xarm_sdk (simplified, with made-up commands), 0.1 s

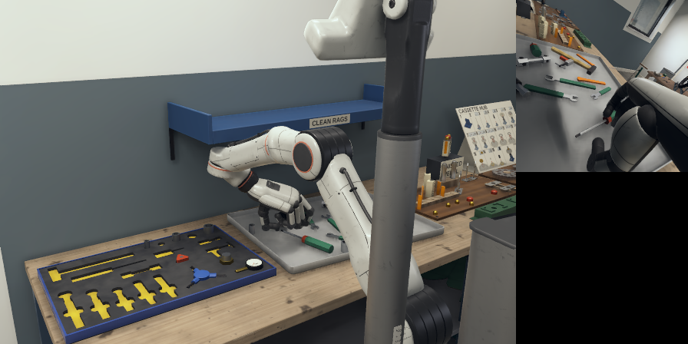R 658 -74 857, 8 -25 -97, -55 -82 17, 29, tips 23 31 156, 23 101 157, 9 62 105, -14 57 93, -30 56 84. Base. Camera -508 545 1436, 87 -39 -29, -41 -91 -1
arm.set_servo_cartesian([658.3, -74.3, 857.3, 170.2, -11.6, -31.8])
arm.set_gripper_position(182)
arm.move_thumb(22.8, 31.0, 155.6)
arm.move_index(23.1, 101.2, 157.0)
arm.move_middle(9.1, 61.5, 105.0)
arm.move_ring(-13.8, 57.5, 93.4)
arm.move_little(-30.3, 55.5, 84.2)
base.move(0.0, 0.0, 0.0)

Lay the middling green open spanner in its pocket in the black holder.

arm.set_servo_cartesian([692.1, -115.1, 852.3, 171.6, -11.9, -25.5])
arm.move_thumb(22.8, 30.6, 155.6)
arm.move_index(22.9, 101.4, 157.0)
arm.move_middle(9.1, 61.4, 104.5)
arm.move_ring(-13.8, 57.8, 93.1)
arm.move_little(-30.5, 55.7, 83.8)
